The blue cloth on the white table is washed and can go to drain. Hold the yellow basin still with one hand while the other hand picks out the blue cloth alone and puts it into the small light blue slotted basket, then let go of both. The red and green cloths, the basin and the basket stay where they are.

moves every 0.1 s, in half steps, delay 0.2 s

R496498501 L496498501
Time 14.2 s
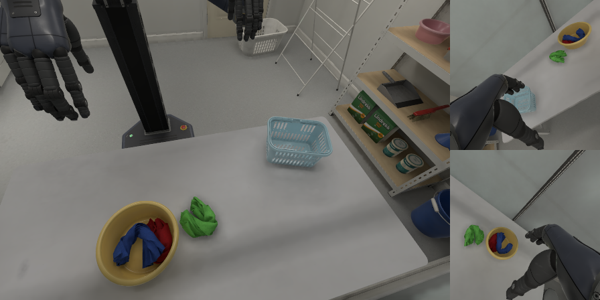C555 R442557320500600500526500403096t515488623i521606624m504606625r487607622l472604602e366543358 L509563400499600500475500597096t515512623i521394624m504394625r487393622l472396602e521576464

hold
Li501500500r500511501l500502501
Li502500500m501500500r500542494l502524507
Li502500500m502500500r502563467l506554496
Lr503549448l507560468
Ll505537455
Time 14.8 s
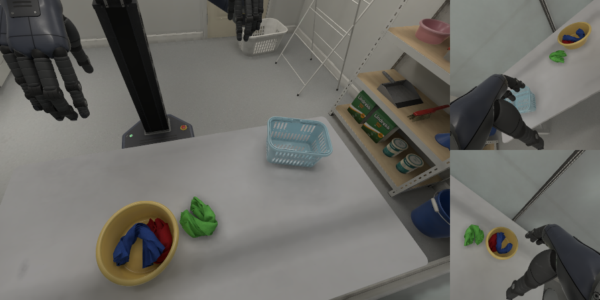C555 R442557320500600500526500403096t515488623i521606624m504606625r487607622l472604602e366543358 L509563400499600500475500597096t515512623i523395624m505394625r488439612l474425609e521575464

Ll501510466
hold
Rt500501500i500499500m500499500r500499500 Lt500499500i500502501m500501500r500500495l500499494
R496504500497496499500t500509501i500491501m500491500r500491500l500493504 L495504498495500498500t500491501i500512501m500509500e495508508
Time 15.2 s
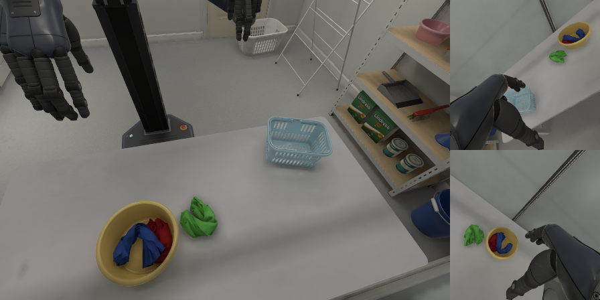C555 R442557320500600500526500403096t515488623i521606624m504606625r487607622l472604602e366543358 L509563400499600500475500597096t515512623i523394624m506394625r490460570l478462563e521575464

R493510492496488500500t500512501i500487501m500488500r500488500l500491505 L491510488485500495500t500488501i500514501m500512500e488520524
R490516485496482500500t500515501i500487501m500488500r500488500l501491504 L485518478476500494500t500485501i501511500m500512500e476536533
R488522479495478498500t500513500i500488500m500488500r500488500l501490504 L478526470469500492500t500487500i501510500m500512500e461552538
R486526475493478498500t500512500i500489500m500488500r500488500l500492502 L476530466467500491500t500487500i500511500m500512500e449566539
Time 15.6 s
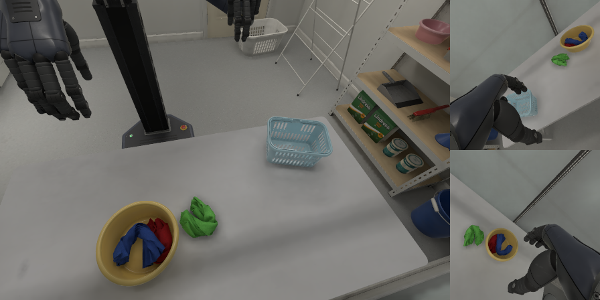C555 R441559318500600498533498406078t515501624i521592626m504595625r488595622l472595607e363545357 L508565396502599490475510596077t515500624i523409626m506406625r490460566l479461560e518580468

R486526473493478498500t500506500i500490500m500488500r500488500l500491501 L476530466465500492500t500486500i500511500m500512500e437570537
R486526473493476498500t500505500i500496500m500495500r500495500 L476530466464500490500t500489500i500510500m500512500e424570538
R486526475493476498500t500504500i500497500m500496500r500496500l500495500 L476530464464500490500t500495500i500502500m500502500e409574531
R486526475493476498500 L474532461465500492500t501483497i499509499m500508498r500499498l500499498
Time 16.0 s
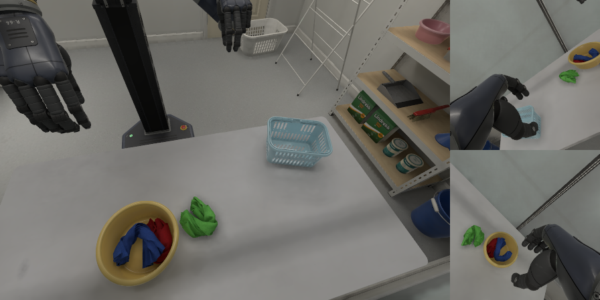C555 R439565312501600493549493413054t515511624i521580626m504581625r488581622l473584609e357551357 L504572388508593465476536590046t515483624i524422626m506421625r490460566l479461560e505594477

R486528473493478498500t500503500i500497500 L473534459465500492500t500498499i500504499m500503499r500499500l501500500e353588492
R486524475495480498500t501511499i500492499m500496499 L475530462469500492500t501486497i499510498m500510498r500499498l500500499e360566492
R490518485496484500500t500504500i500497500m500498500 L478522470477500496500t499507501i500498500m501499501r500500501l500500501e385542490
R491514488496488500500t500498500i500502500m500501500 L482518475481500496500e404526485
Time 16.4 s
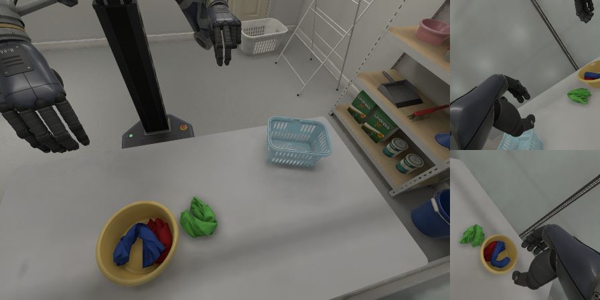C555 R436571306504599489563489423045t515517624i521576625m504578625r488579622l472581609e351556358 L499578378514581443479559578030t515474623i523430625m506428624r490459565l479461559e477611478

R494512490496490500500m500502500 L484516474481500496500i501495501e432512500
R492516486496486500500i500503500m500501500 L482520464479500495500t500504501e475494535
R491520482496482500500 L473530451475500497500
R490524478495480498500 L464536439473502497500
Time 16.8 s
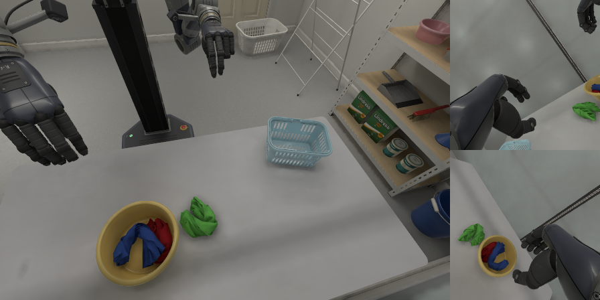C555 R435574303505599486570487430047t515516624i521578625m504579625r488579622l472581609e349559359 L495582370516571431480571568039t514480624i524426625m507425625r490460566l479461560e462613480

R489526476493478498500 L457534427476502499500
R487530477493478498500 L454528419484502502500
R486530475493478498500 L454520415491502505500
R487530477493478498500 L456516414498502507500
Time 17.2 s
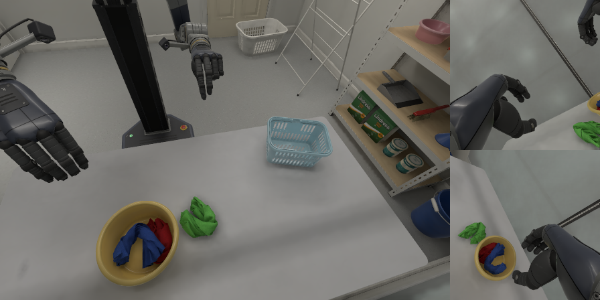C555 R433580297508598483581483443048t515516624i521578625m504579625r488579622l472581609e347563360 L487589354516559421481581556040t515481625i524426625m507425625r490460566l479461560e459614477

R488528479493476498500 L457512416505502509500
R488530479493476498500 L457508416513504512500
R490532480494476500500 L459504415518506514500
R491530482494478500500 L459500415523506515500
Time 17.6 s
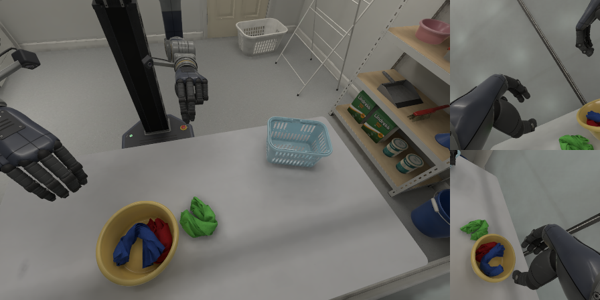C555 R430587292512597480589480459048t515516624i521578625m504579625r488579622l472581609e346567361 L478592335510562423477577559040t515481625i524426625m507425625r490460566l479461560e449617456

R492528486493478498500 L461498414527506515500
R495524491493480498500 L462494418528508517500
R497518497494482500500 L465492426530510516500
R498512501496486500500 L469490430530510516500
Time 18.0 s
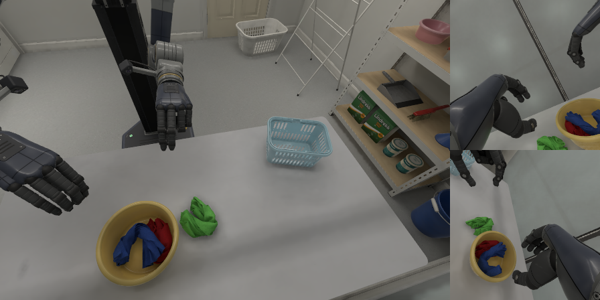C555 R429594288517596477594478476048t515516624i521578625m504578625r488579622l472581609e348569362 L469592316498577436472561574040t515481625i524426625m507425625r490460566l479461560e438610430

L473488435530510516500
L472488438530510516500
L472490438529510515500
L475490441529512515500
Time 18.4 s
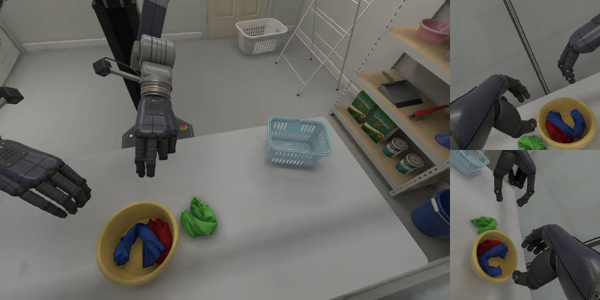C555 R429596288518596477596477482048t515516624i521578625m504578625r488579622l472581609e349569362 L462591301484589456473538588040t515481625i524426625m507425625r490460566l479461560e436595408

L477490447527512513500
L480490454522510513500
L483492461519508510500
L487494473514506508500
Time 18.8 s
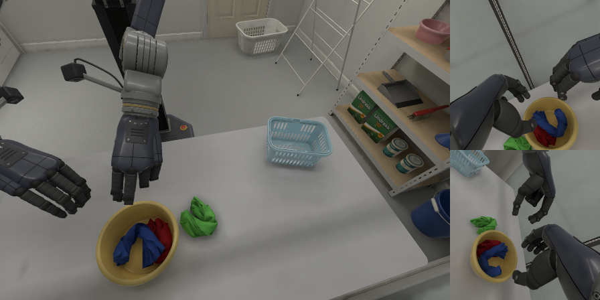C555 R429596287518596477596477482048t515516624i521578625m504578625r488579622l472581609e349569362 L456590289472593478478517596040t515481625i524426625m507425625r490460566l479461560e441577393

L494496490
hold
hold
hold
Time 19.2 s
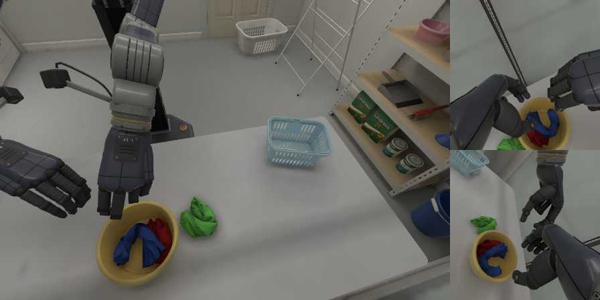C555 R429596288518596477596477482048t515516624i521578625m504578625r488579622l472581609e349569362 L454589286468594484480510598040t515481625i524426625m507425625r490460566l479461560e444570389

hold
R500498504 L500498504
hold
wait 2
R501500504 L501502504
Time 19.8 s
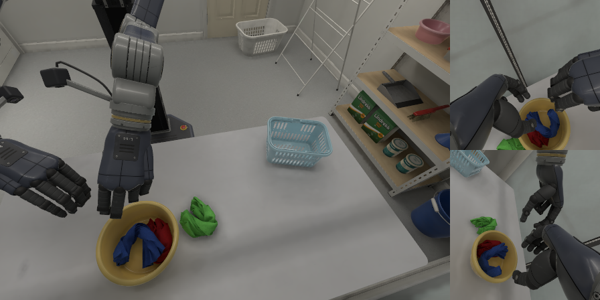C555 R429595288518596477596477482048t515516624i521578625m504578625r488579622l472581609e349569362 L454589286468594484480510597040t515481625i524426625m507425625r490460566l479461560e444570390

R501510504e501504497 L501510504e503506497
R500524504e501518497 L501522504e503520497
R499536503e504532499 L499536503e503532497
R501546502e506540500 L499546503e504538499
R501546502e506540500 L501548504e504540499
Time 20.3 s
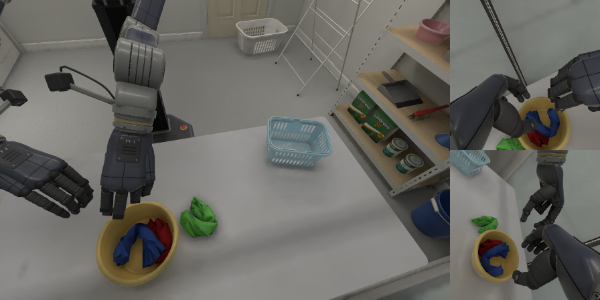C555 R429599288518596477596477482048t515516624i521578625m504578625r488579622l472581609e348574362 L454593286468594484480510597040t515481625i524426625m507425625r490460566l479461560e443575390

R500540504e506538500 L501540504e504536499
R500534504e506534498 L500534504e503532497
R500530504e506532498 L499530503e503530497
R499534503e506534498 L501534502e505532496
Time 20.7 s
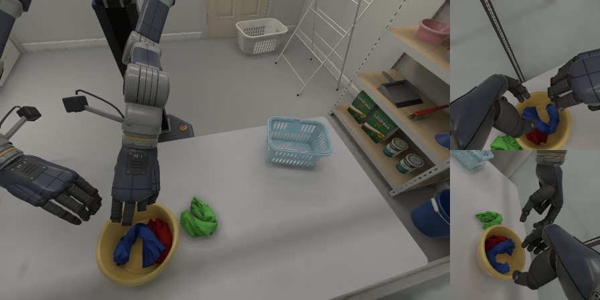C555 R429609288518596477596477482048t515516624i521578625m504578625r488579622l472581609e348583362 L454603286468594484480510597040t515481625i524426625m507425625r490460566l479461560e443584390

R501536502e506536498 L501536502e505534496
R501536502e506536498 L501536504e503536497
R501536504e506536498 L500536504e503536497
R500536504e506536498 L499536503e504534499
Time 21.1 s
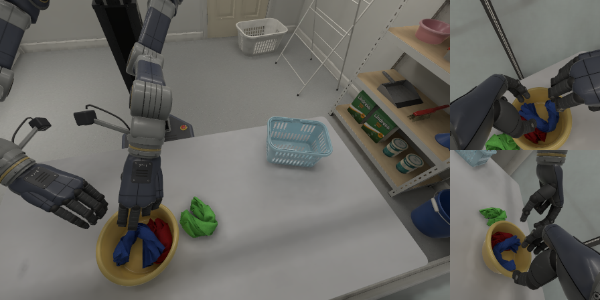C555 R429617288518596477596477482048t515516624i521578625m504578625r488579622l472581609e348591362 L454611286468594484480510597040t515481625i524426625m507425625r490460566l479461560e443592390

R500534504e506534498 L499534503e506532498
R499532503e506532498 L501532504e505530496
R501524502e505528496 L501524504e503528497
R501510502e505516496 L501512502e502516495
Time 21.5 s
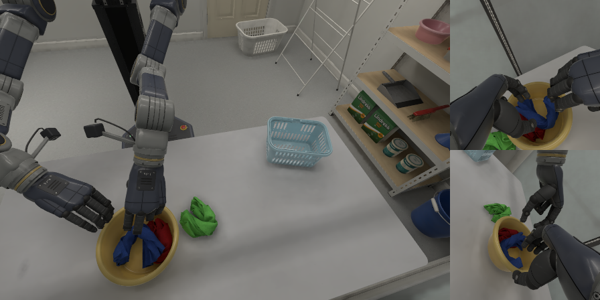C555 R429625288518596477596477482048t515516624i521578625m504578625r488579622l472581609e348599362 L454619286468594484480510597040t515481625i524426625m507425625r490460566l479461560e443600390

hold
hold
R500500504 L500498504
hold
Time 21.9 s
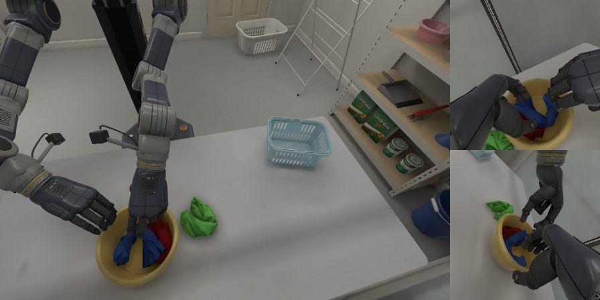C555 R429628288518596477596477482048t515516624i521578625m504578625r488579622l472581609e348601362 L454621286468594484480510597040t515481625i524426625m507425625r490460566l479461560e443602390

R501502502t500503500i500497500m500498500r500497500l500497500
R505520496t500505500i500495500m500495500r500495500l500495500
R510544492i500495500r500495500l500495500
R512552491t500504500i500495500m500495500r500495500l500495500 L494504500499502498500
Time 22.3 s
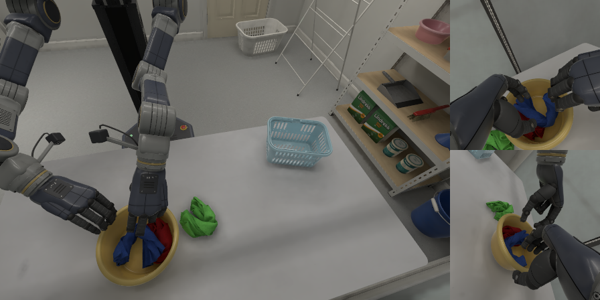C555 R429629288518596477596477482045t515517624i521577625m504577625r488577622l472579609e349602362 L454621286468594484480510597040t515481625i524426625m507425625r490460566l479461560e443602390

R510546492499500503500t500504500i500495500m500495500r500495500l500495500 L487512499500506496500
R507528495i500495500m500495500r500495500l500495500 L480522497502506493500
Rt500504500i500495500m500495500r500495500l500495500 L477528496500506494500
R499498503t500504500i500495500m500495500r500495500l500495500 L477534496500506494500
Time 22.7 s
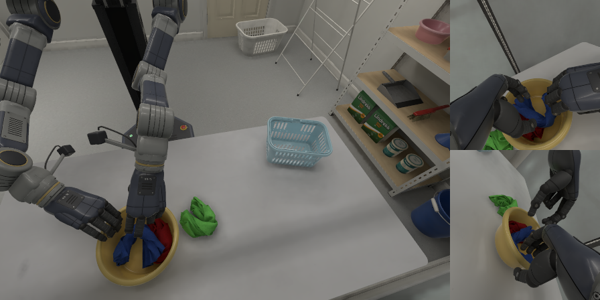C555 R431639285517596477596479482033t515522624i521570625m504571625r488571622l472573609e354603362 L453623285470594485483510598040t515481625i524426625m507425625r490460566l479461560e443603390

Rt500504500i500495500m500495500r500495500l500495500 L481538495500506494500
Rt500504500i500495500m500495500r500495500l500495500 L483540496502506493500
Rt499504500i500494500m500495500r500495500l500495500 L488540496502506493500
Rt499505500i500494500m500495500r500495500l500495500 L490540497500506494500
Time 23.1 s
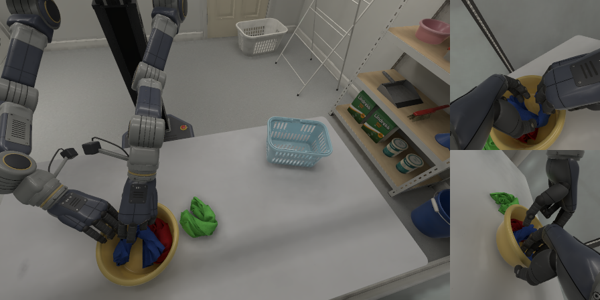C555 R431639285517596477596478482022t516527624i521564626m504564625r488564622l472566609e354603362 L448632284474596487488510599040t515481625i524426625m507425625r490460566l479461560e443604390

Rt500505500i500494500m500495500r500494500l500495500 L489542498498506494500
Rt500505500i500494500m500495500r500494500l500495500 L489540498
Rt500503500i500499499m500495500r500494500l500495500 L491540499
Rt500500499i500500499m500495500r500494500l501495500 L493536498
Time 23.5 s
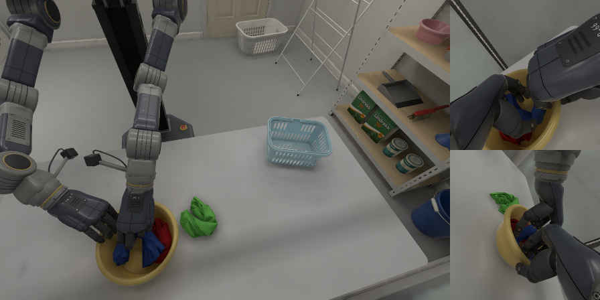C555 R431639285517596477596478482011t515532625i521558626m504558625r488557622l472560609e354603362 L445641283478597488493510599040t515481625i524426625m507425625r490460566l479461560e443605391

Rt500500499m500495500r500499499l501495500 L494530500
Rt501508498i500494499m500500499r500498499l500495500 L494520500
Rt501515497i499491498m500500499r500498499 L496516501
Rt501518495i499490497m500499498 L499508503
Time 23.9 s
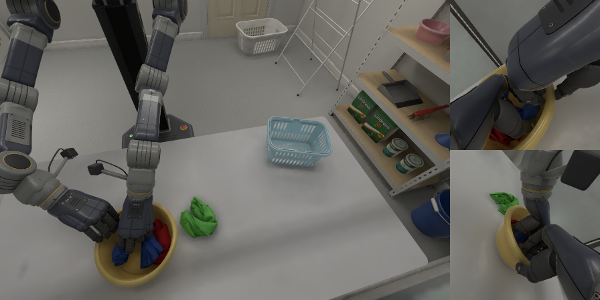C555 R431639285517596477596478482010t515531624i521557625m504553626r487553622l473553609e354603362 L444649282478597488493510599040t515481625i524426625m507425625r490460566l479461560e444606391

Rr501497499
hold
Rt500515495
hold
hold
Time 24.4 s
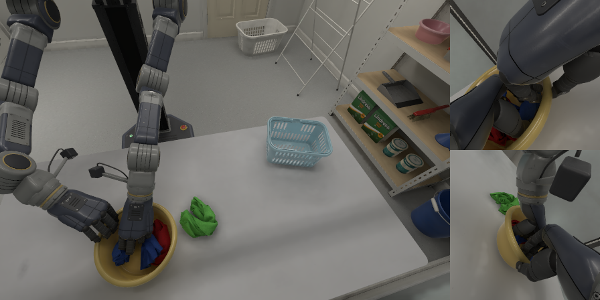C555 R431639285517596477596478482006t516534624i521556626m504554625r488554622l472551609e354604362 L443650281478597488493510599039t515480625i524426625m507425625r490460566l479461560e444606391

hold
R503498503 L499500503500500500500i499499500
Lt501501499
hold
R501498502
L500498504t501502500
R499498503500500500500 Lt500497501i501504500m500505500
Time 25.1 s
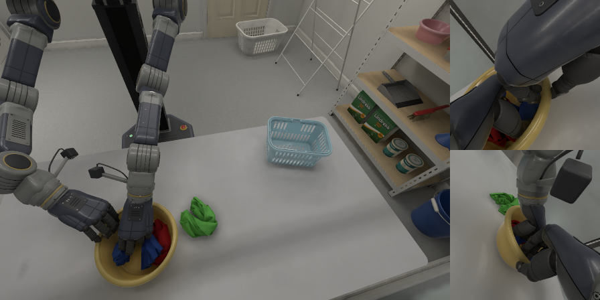C555 R431639285517596477596478482006t516534624i521556626m504554625r488553622l472551609e354603362 L443650281478597488493510599039t515480624i523425625m507425625r490460566l479461560e445606391

hold
Lt500496500i500504500m500505500
Lt500496500i500505500m500505500
Lt500496500m500505500
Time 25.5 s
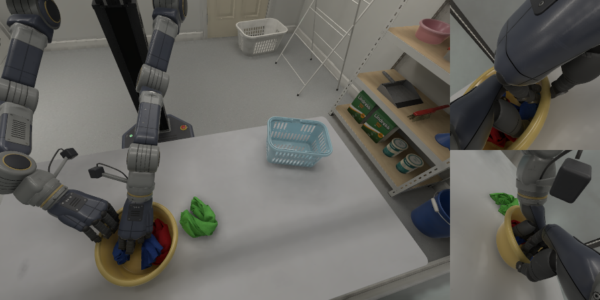C555 R431639285518596477596478482006t515534624i521556626m504554625r488554622l472551609e354604362 L443650281478597489493510599033t515478624i524428625m507430625r490460566l479461560e445606391

R501498502 L501498504t500496500i500505500m500505500
Lt500496500i500505500m500505500
Rt499514496i500490497m500499500r500496498 Lt500496500i500505500m500505500
Lt500496500i500505500m500505500
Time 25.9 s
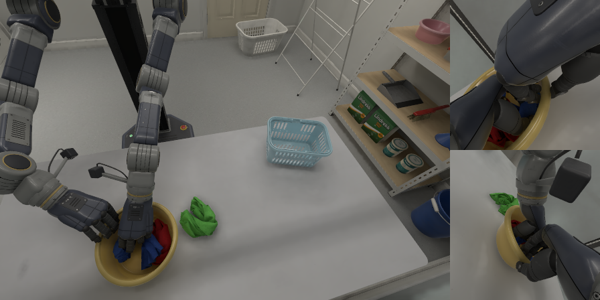C555 R431639285518596477596478482006t515534624i521556626m504554625r488554622l472551609e354603362 L443650281478597488493510599023t515473624i524433625m507436625r490460566l479461560e445606391

Lt500495500i500506500m500505500
Lt500495500i500506500m500505500
Lt500495500i500506500m500506500
Lt500494500i500507500m499506500
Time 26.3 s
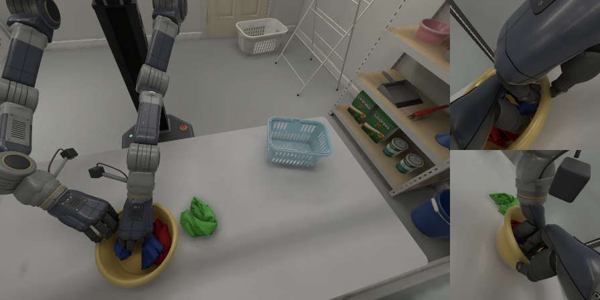C555 R431639285518596477596478482007t515533625i522556626m504554625r487553622l472551609e354603362 L443650281478597488493510599013t515469625i524439626m507441626r490460566l479461560e445606391

Lt500493499i499508499m499506499
Lt500492499i499509499m500507499
Lt500496499i499509498m500507499
Lt500494499i499504499m500505499
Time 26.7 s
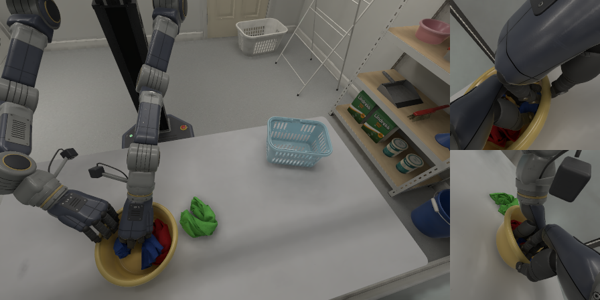C555 R431639285518596477596478482007t515533625i522556626m504554625r487553622l472551609e354603362 L443650281478597488493510599007t515467626i524445627m506446626r490460566l479461560e445606391

Lt501483495i497508497m499507496r500500499l500500499
Lt503472490i496513495m498511493r500500497l500500497
Lt504464485i495517493m498516491l501500497
Lr500500497
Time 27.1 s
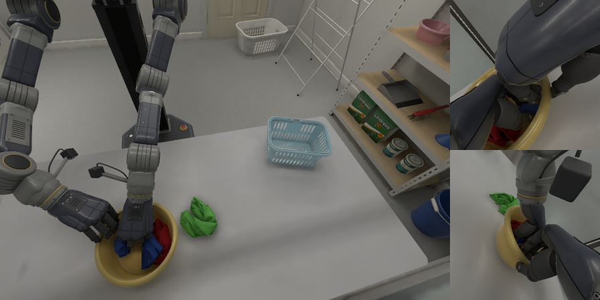C555 R431639285518596477596478482007t515533625i522556626m504554625r487553622l472551609e354603362 L443650281478597488493510599004t514467626i524448626m506448626r490460565l478461558e444606391

Lm500515491r500500497l501499498
Li499518492l501499498
Lr500500497l500500498
Ri499490496 Ll500500498
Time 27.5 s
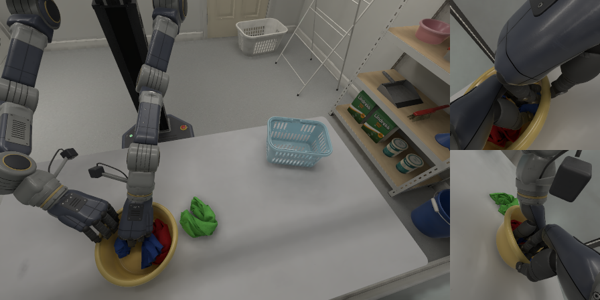C555 R431639285518596477596478482007t515533625i522556626m504554625r487553622l472551609e354603362 L443650281478597488493510599003t513466625i521448626m505449626r490460561l479460555e444606391

Li495515493r500500497l500500498
Ll500499498
Li494513494r499499498l500499498
Lm500516491
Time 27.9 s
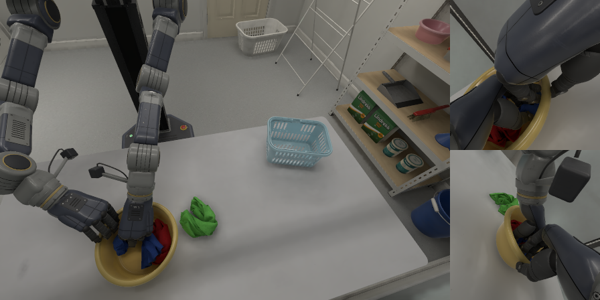C555 R431639285518596477596478482007t515533625i522555626m504554625r487553622l472551609e354603362 L443650281478597488493510599000t513465625i527451625m505448626r491460558l479460553e445606391

Lt505467486l500499499
Lr500499499
hold
Lr500498499
hold
L501494504
L504480505
L507460508
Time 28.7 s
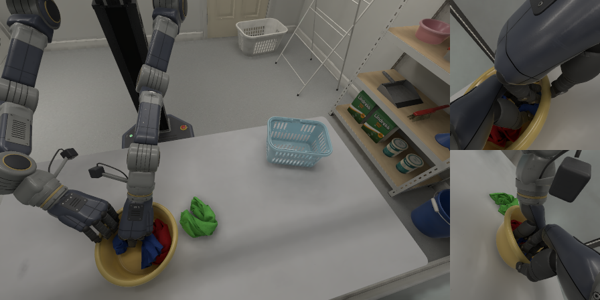C555 R431639285518596477596478482007t515533625i522555626m504554625r487553622l472551609e354603362 L444650281478597488493510599000t513465625i527451625m505448626r490457556l478458551e444606391

L512440510
Rt499515495i499489495m501500500r501496498 L515424511
L515408511
Rt501517495i499490497m500497499r501498499 L515400511
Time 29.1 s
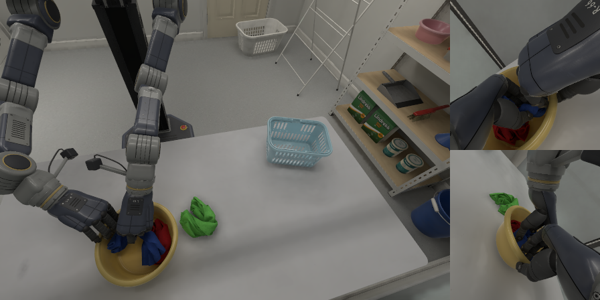C555 R431639285518596477596478482007t515533625i522555626m504554625r487553622l472551609e354603362 L446638283478597488492511599000t513465625i527451625m505448626r490457556l478458551e443605391

L518396513
L518400513e502452482
L518404514
L518414514
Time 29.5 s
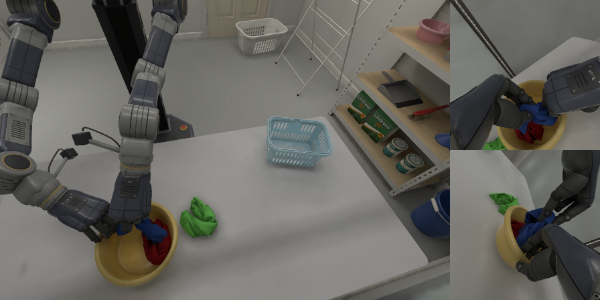C555 R431639285518596477596478482006t515533625i521556626m504554625r488554622l472551609e354603362 L450616285478597488492511599000t513465625i527451625m505448626r490457556l478458551e443598388

L523428515
L520448514
L512474508
hold
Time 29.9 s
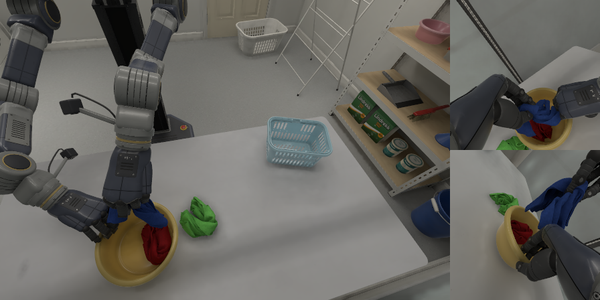C555 R431639285518596477596478482006t515534625i521556626m504554625r488554622l472551609e354604362 L454601287478597488493511599000t513465625i527451625m505448626r490457556l478458551e445590386

L499500503
hold
hold
hold
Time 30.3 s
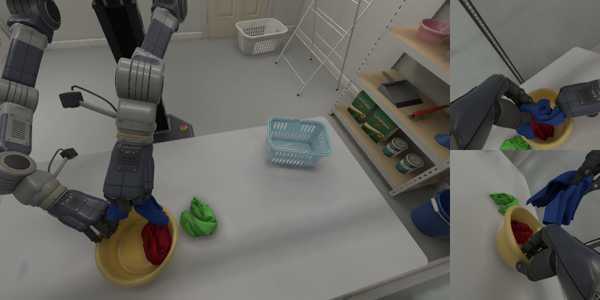C555 R431639285518596477596478482006t515534625i521556626m504554625r488554622l472551609e354604362 L454600288478597488493510599000t513465625i527451625m505448626r490457556l478458551e445590385

hold
hold
hold
hold
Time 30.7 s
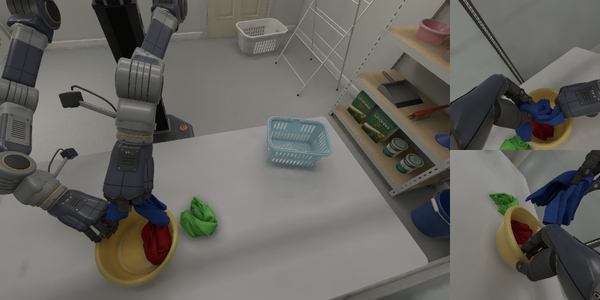C555 R431639285518596477596478482006t515534625i521556626m504554625r488554622l472551609e354604362 L454600288478597488493510599000t513465625i527451625m505448626r490457556l478458551e445590385

hold
hold
hold
hold
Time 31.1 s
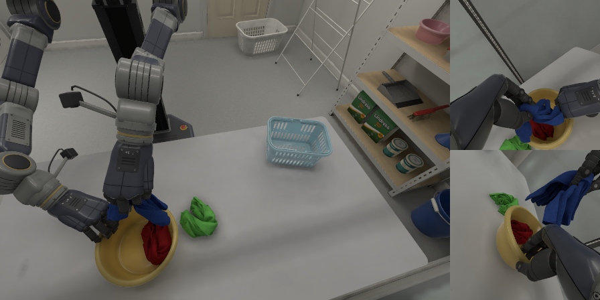C555 R431639285518596477596478482006t515534625i521556626m504554625r488554622l472551609e354604362 L454600288478597488493510599000t513465625i527451625m505448626r490457556l478458551e445590385

hold
hold
hold
hold
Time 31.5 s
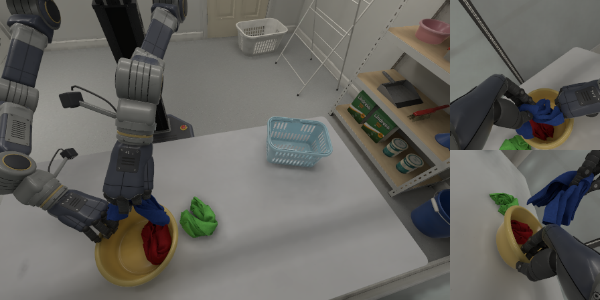C555 R431639285518596477596478482006t515534625i521556626m504554625r488554622l472551609e354604362 L454600288478597488493510599000t513465625i527451625m505448626r490457556l478458551e445590385

hold
hold
hold
hold
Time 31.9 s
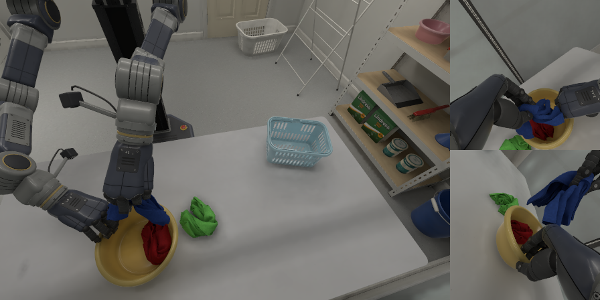C555 R431639285518596477596478482006t515534625i521556626m504554625r488554622l472551609e354604362 L454600288478597488493510599000t513465625i527451625m505448626r490457556l478458551e445590385

hold
hold
hold
hold
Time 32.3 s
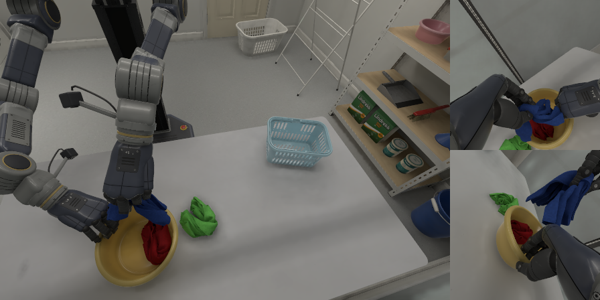C555 R431639285518596477596478482006t515534625i521556626m504554625r488554622l472551609e354604362 L454600288478597488493510599000t513465625i527451625m505448626r490457556l478458551e445590385

hold
hold
hold
hold
